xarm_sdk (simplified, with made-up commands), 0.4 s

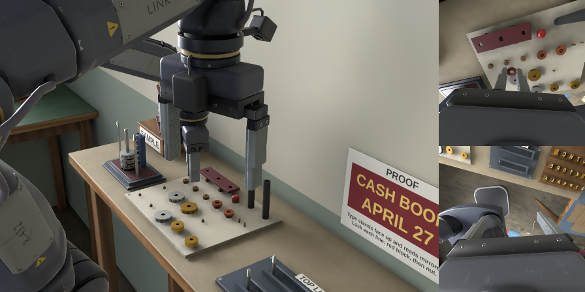R 231 -306 300, 0 0 -100, 0 -100 0, 110. L 567 16 51, 0 0 -100, -61 -79 0, 20. Camera -198 -657 567, 72 56 -41, 62 -79 0
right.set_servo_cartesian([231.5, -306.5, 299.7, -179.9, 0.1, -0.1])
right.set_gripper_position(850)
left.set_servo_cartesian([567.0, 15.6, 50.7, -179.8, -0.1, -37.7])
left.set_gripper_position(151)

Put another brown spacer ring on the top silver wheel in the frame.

right.set_servo_cartesian([231.6, -306.1, 299.7, -180.0, 0.1, -0.1])
left.set_servo_cartesian([562.7, 95.3, 101.6, -179.8, -0.1, -29.6])
left.set_gripper_position(1)
